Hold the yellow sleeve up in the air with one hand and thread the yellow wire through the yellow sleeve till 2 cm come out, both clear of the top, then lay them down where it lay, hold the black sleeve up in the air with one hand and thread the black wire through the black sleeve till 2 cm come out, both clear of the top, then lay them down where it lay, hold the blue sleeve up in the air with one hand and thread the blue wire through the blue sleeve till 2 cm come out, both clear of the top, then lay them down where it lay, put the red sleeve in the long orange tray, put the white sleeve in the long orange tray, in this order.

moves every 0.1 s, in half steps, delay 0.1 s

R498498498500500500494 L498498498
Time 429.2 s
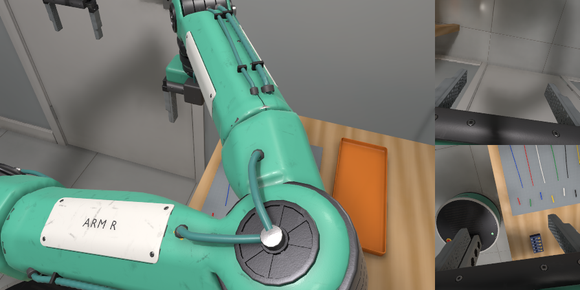C547 R495618373499600500595500469110e516567282 L412621463501600500405501531110e324596451

R502504496 L500498496498498500500
R509512491500498500477 L501500490496496502491e506490498
R521524487500494500500 L505500482494492504500e514478497
R533540480500492500477 L508500473491486509491e522474495
R544556475500490498500 L514502465485482511500e530472492
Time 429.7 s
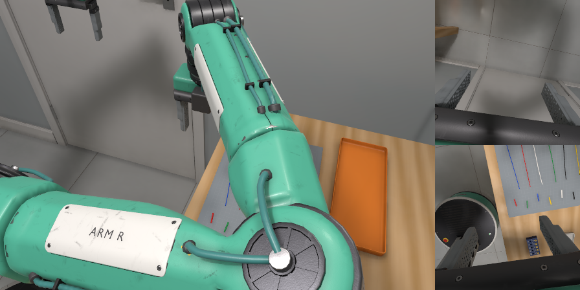C547 R499622371499600500596501472077e517572280 L414621460498600497404499527092e326593451

R552566471500486498475 L517502459481480513490e531472488
R556568468500486498500 L515500457481478513500e535472488
R556570468500486498481 L515500455481476513491e535478488
R556574470500488498500 L519500457481476513500e535478486
R554578470500488498491 L521502457479476513490e537480486
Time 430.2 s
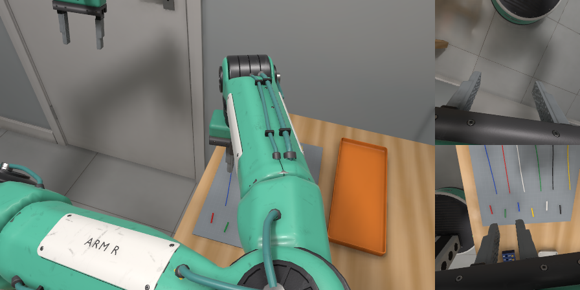C547 R514642363500600500599500484024e514574272 L419622449488597477401490507072e334586448

R546576475502490498500 L521502455479478513500e535484486
R539572479502492498500 L519500455481478513491e533486486
R527562482500494500500 L519500455481476513500e531496488
R519552487500496500500 L519500457481476513490
R512538493 L519502457481476513500
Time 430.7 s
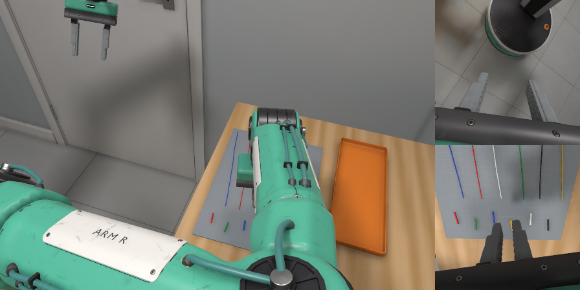C547 R525662358499600500600501492014e514573271 L426623437484588456404476488044e342581445

R506526496500498498497 L521502455479476513493
R500512498 L521500457481478511500
R498502498 L518498461483480511495
L514498467485484511500
L512498471487486509500
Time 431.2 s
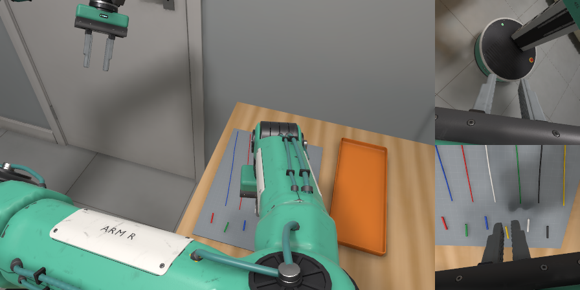C547 R527667357500600500600500493011e515575272 L432624426484577438411462475032e348587444

L509500479490490505500
L503500486494494502500
L499498492498496502500
hold
L498498498
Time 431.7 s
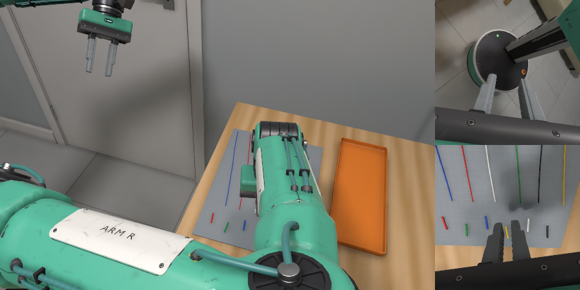C547 R527667357500600500600500493011e515575272 L434624423486572432415456471032e350589443

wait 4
R496496498 L494498496
hold
L496496498
R498496498
hold
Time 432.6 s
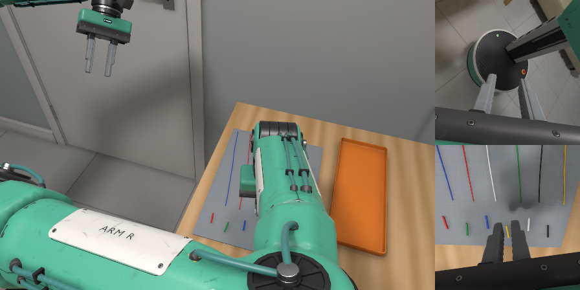C547 R527667357500600500600500493011e515574272 L433624422486572432415456471032e349589444

R498500498
R496504494
R495512490
R493522486
R491528485
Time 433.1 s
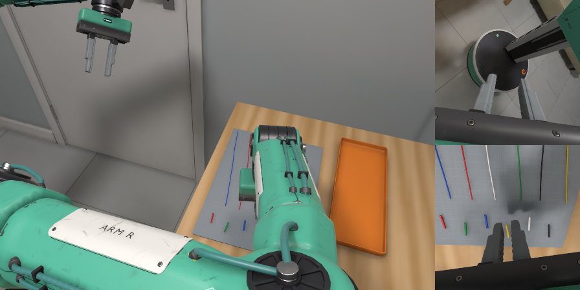C547 R526669356500600500600500493011e514574272 L434624422486572432415456471032e349589443

R491528483500502500500
R493526486
R495520490
R496516494
R496510496
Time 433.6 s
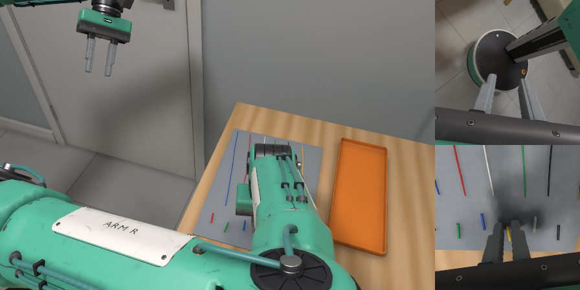C547 R525676352500600500600500492011e514574272 L434624422486572432415456471032e349589443

R498506498
hold
hold
R498498500500500500497
hold
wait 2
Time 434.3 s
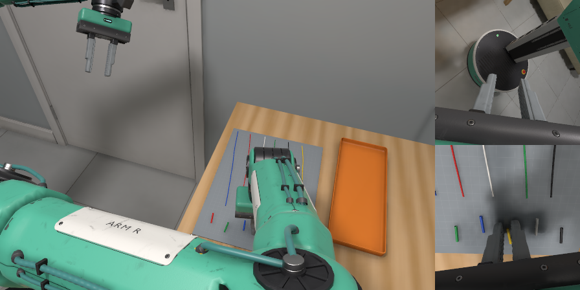C547 R525678352500600500600500492011e515575273 L434624422486572432415456471032e349589443

hold
R498496498500500500497
hold
R498498498
R498496498
R498486498 L501498492496496502500
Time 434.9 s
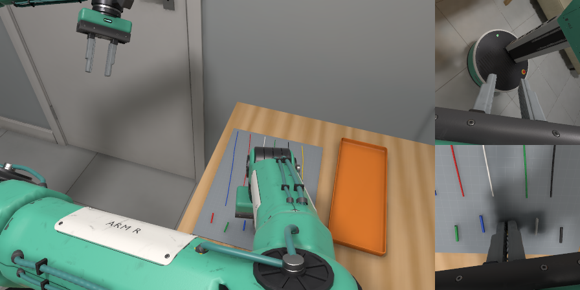C547 R525678352500600500600500492003e515575273 L434624422486572432415456471032e349589443

R498470498500500500507 L507498482492492505500
R496450500 L514500471488486507500
R492432501500504500500 L520500461485482511500
R482416499500512500500 L525500452481478513500
R470412500500518500500 L529500448479476513500e516520495
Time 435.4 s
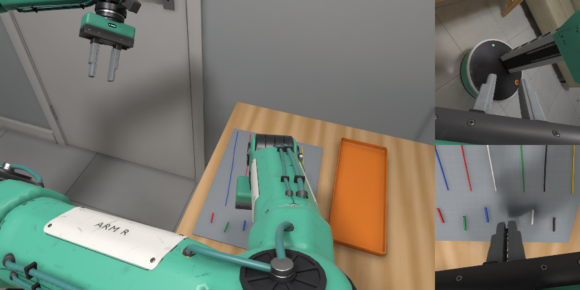C547 R525668352500600500600500491003e512570270 L437624417489565425421449467032e351592443

R458416503500526500500 L531498448479474513500e510518495
R452428503500532500500 L531498448479474515500e508526497
R450438503500534500500e485476491 L531500448479474515500
R450448503500534500500 L531500448479474513500
R448454503500534502500 L531502450479474513500
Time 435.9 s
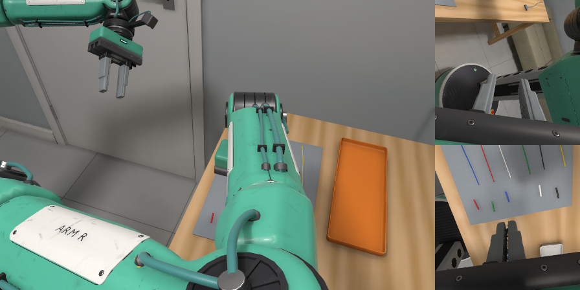C547 R514647353501600500594499466003e506561265 L446624403500548412438431462032e353599443

R448450503502534502500 L531496450479474515500e506524498
R448452503502534502500e488480499 L531500450477474516500e504522498
R450454503500534500500 L531500450479474513500e504528498
R452456503500530500500e488488503 L533502452479474513500e502532498
R458458505500526500500 L533498452479474513500
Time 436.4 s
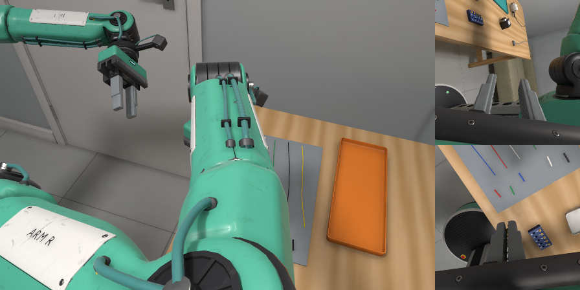C547 R501635354500600500578500437003e501555264 L456625389517530406458416466032e353607442

R464468500500522502500 L531502452479474515500
R472472502500518502500 L533500452479474515500
R480482501500514500500 L533502452479474515500
R488488501500508500500 L535500452477474514500
R492494499 L535500452477474514500
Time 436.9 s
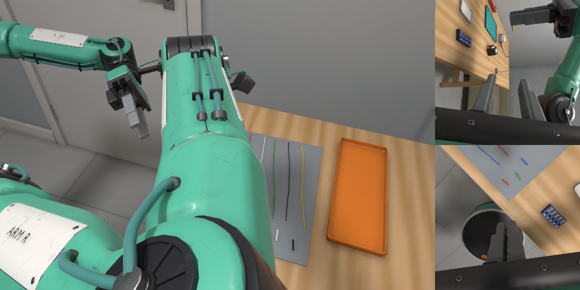C547 R492626355500600500564499423003e499551264 L466625376537515408478405476032e354614441

L535500450479474513500
L537500452481476513500
L537498454483478513500
L531498458485482511500
L526498466489484509500
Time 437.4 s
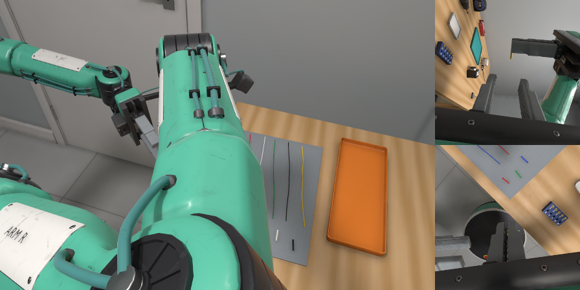C547 R492626355500600500563500422003e498551264 L477625363556503417494400493032e358621438

L518498475490488507500
L511498483
L503498492498498500500
hold
hold
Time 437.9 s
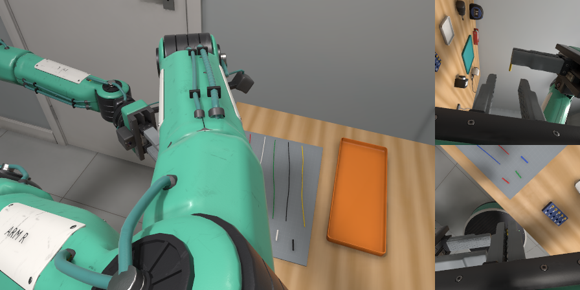C547 R492626355500600500563500422003e498551264 L482625357562500422500400500032e361623435

L507496492500498500497
L517496483
L524494474500500500497
L526494472
L522496475500498500497
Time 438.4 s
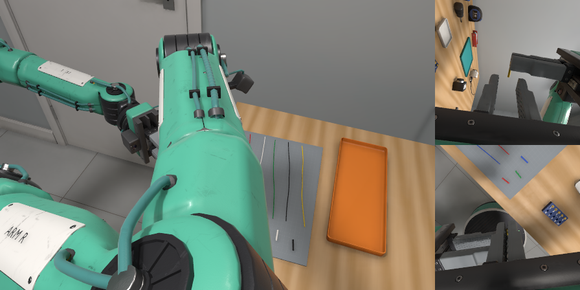C547 R492626355500600500563500422003e498551264 L486625355563500422500400500025e365623433

L515498479
L509498485500500500497
L505496490
L502498494500500500497
L498498498
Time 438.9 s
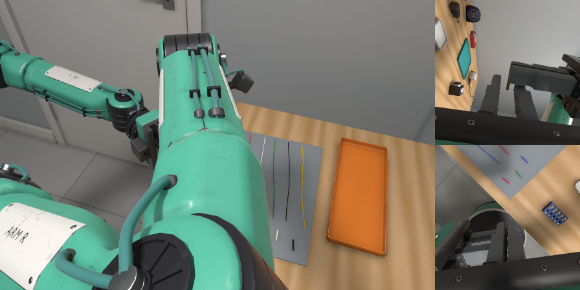C547 R492626355500600500563500422003e498551264 L490625350563500423500400500019e370623429

L496498500500500500497
hold
L498498498500500500497
L498498498
L498498498500500500497
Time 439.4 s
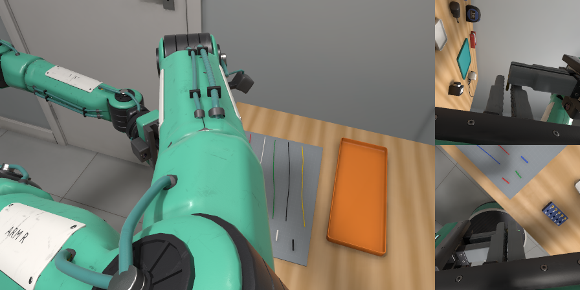C547 R492626355500600500563500422003e498551264 L490625350563500423500400500010e370623429

hold
L496498498500500500497
hold
hold
hold
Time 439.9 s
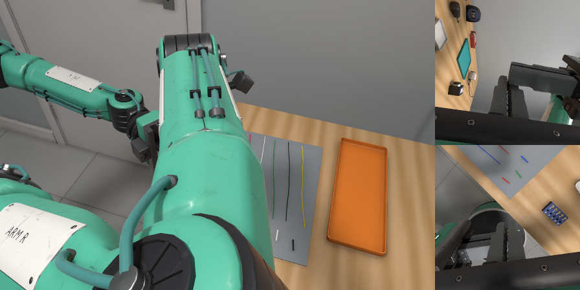C547 R492626355500600500563500422003e498551264 L490625350563500423501400500003e370623429

hold
R498498498502500500510 L498498500500500500507
R498498498502500500509
hold
hold
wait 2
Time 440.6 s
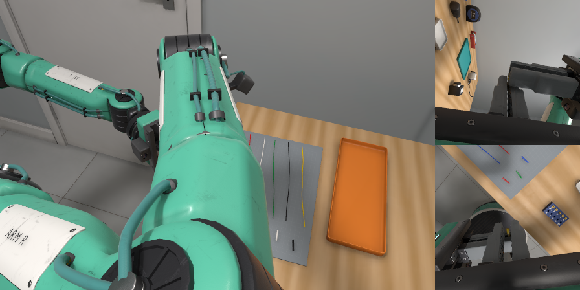C547 R492626355500600500563501422012e498551264 L491625350563500423501400500003e370623429

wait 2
R502496502
R507496508
R513494511
R519492517
R527500516500496498500
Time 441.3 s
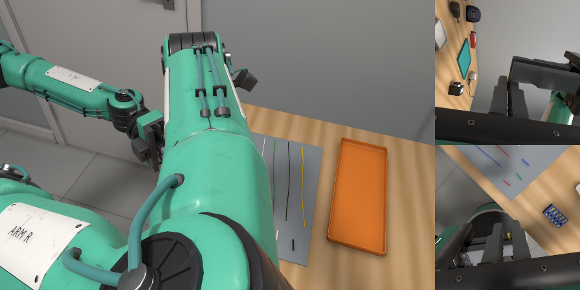C547 R494625357500600500563500422012e499552265 L490625350563500423501400500003e370623429

R533514508500488498500
R542526503500480500500
R554536505500472500500
R564544504500468500500
R570546505500466498500
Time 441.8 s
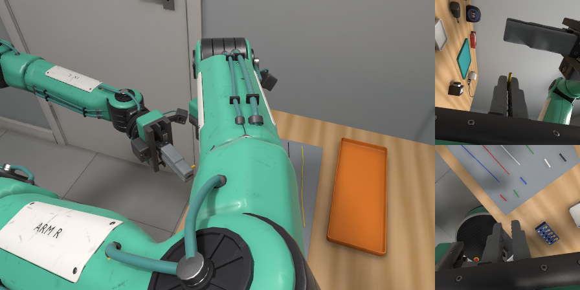C547 R505631360500600500574500432012e505557268 L490625350563500423501400500003e370622429

R572548505500464498500
R570550505500464498500 L496496498
R570552505500466498500
R573558509500468498500
R573564511500468498500
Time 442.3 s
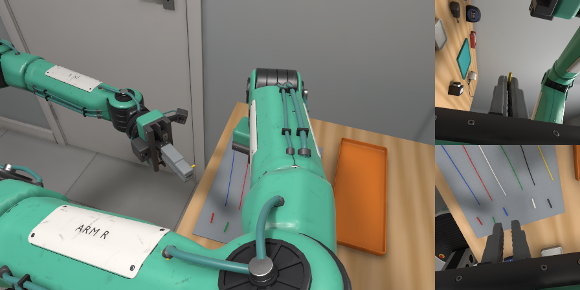C547 R525645362499600500592501460012e512568272 L490625350563500423501400500003e370622429

R571568513500472498500
R563568514500476498500
R557566514500480498500
R547558513500484498500
R535548512500490498500
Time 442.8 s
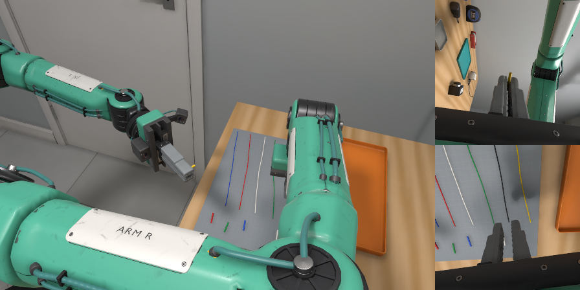C547 R544664366500600500599500484012e520583279 L490625350563500423501400500003e370622429

R525534508502492498500
R516520505
R508510501500498500500
hold
hold
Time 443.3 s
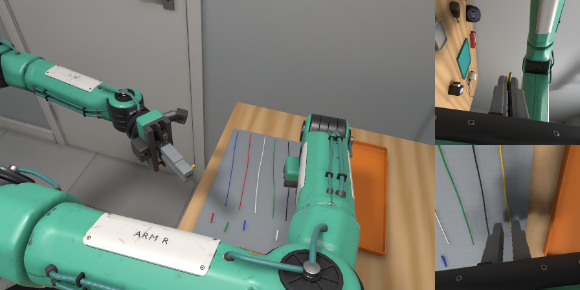C547 R551673368500600500600500491012e522593282 L490624350563500423501400500003e370622429

R498496500500500498500
hold
hold
R498500500
R500502502
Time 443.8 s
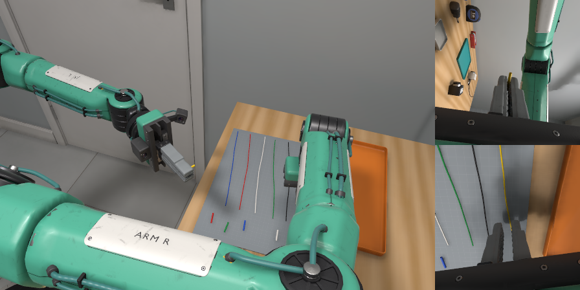C547 R551673368500600500600500491012e522593283 L490625350563500423501400501003e370622429

R502504504
R500506506
R500506506
R502506504
R500506504
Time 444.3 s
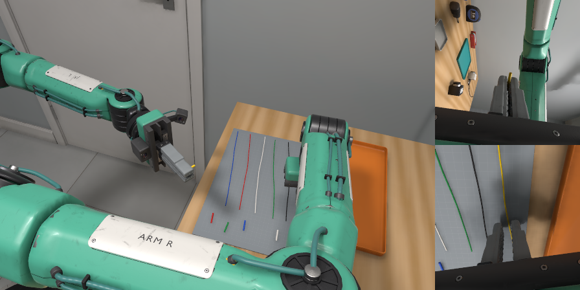C547 R552675370500600500600500491012e523597284 L490625350563500423501400501003e370622429

R498506504
R498506502
R500504498
R498504498
R498504498
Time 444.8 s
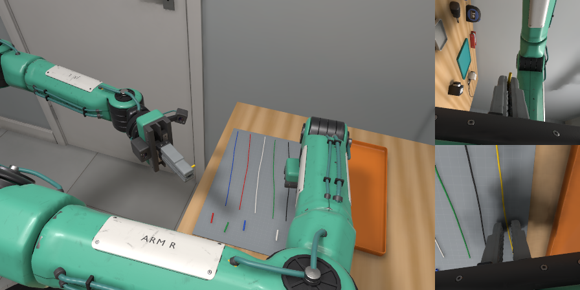C547 R552677371500600500600500491012e523599285 L490625350563500423501400501003e370622429

R498504498
R498504498
R498498498
hold
hold
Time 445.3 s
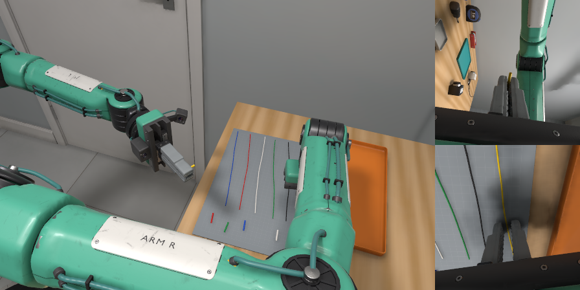C547 R552678370500600500600500491012e523599285 L490625350563500423501400501003e370622429

hold
hold
hold
R498498498500500500496
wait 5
R498498498502502500497
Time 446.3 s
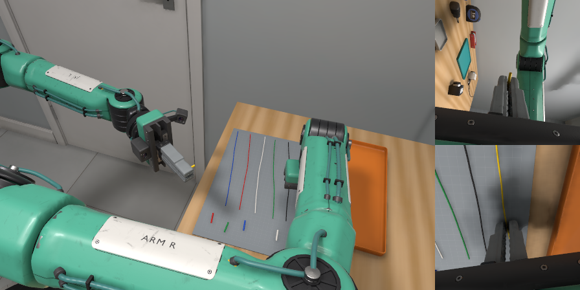C547 R552678370500600500600500491006e523599285 L490625350563500423501400500003e370622429

hold
hold
hold
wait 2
R496488500
R494474504498504500500
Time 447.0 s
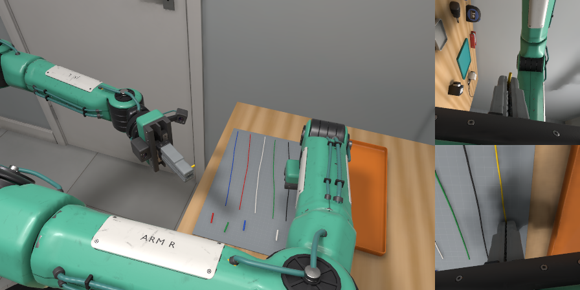C547 R552678370500600501600500490001e523599285 L490625350563500423501400501003e370622429

R490452507498510500500
R487436511500514500500
R481422511498518500500
R471414510498522500500
R460414507498526502500
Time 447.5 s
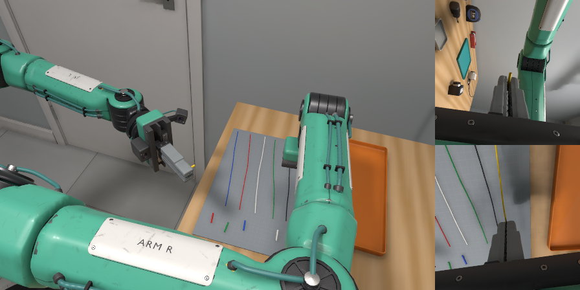C547 R549662373500600499598500478001e523598284 L490624350563500423501400501003e370622429

R450418501496530502500
R440426496496532502500
R431434490496534502500
R427442487496534502500
R423450485498534502500
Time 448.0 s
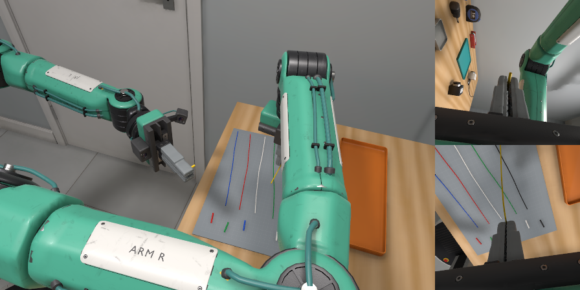C547 R534643373498600496587500450001e523595283 L490625350563500423501400501003e370622429

R423454483498534502500
R427456485496532504500
R433460486496528504500
R439466486498524502500
R447474483498520502500
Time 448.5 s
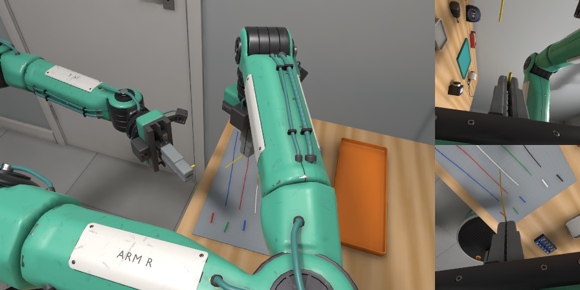C547 R515631369495600495568500427001e521589280 L490625350563500423501400501003e370622429

R453480483498514502500
R461488482500508502500
R471492482500504502500
R479496485
R485498491
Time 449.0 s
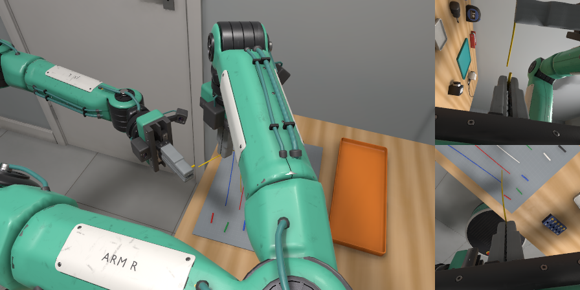C547 R505627364493600494561500421001e518583276 L490624350563500423501400500003e370622429

R492498495
hold
hold
hold
hold
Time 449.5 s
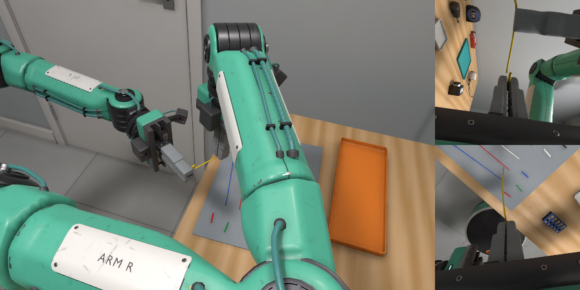C547 R503627363493600494561500421001e517581274 L490625350563500423501400501003e370622429

hold
hold
hold
hold
hold
